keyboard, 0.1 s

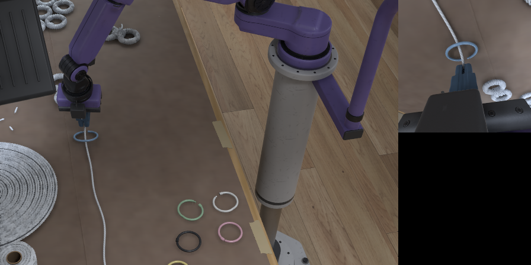R -223 1145 1138, 0 97 24, -100 0 0, 2. Camera 1964, 3 72 70, 100 -5 0

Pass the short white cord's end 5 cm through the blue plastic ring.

> d4 r10 w11 i1 x2
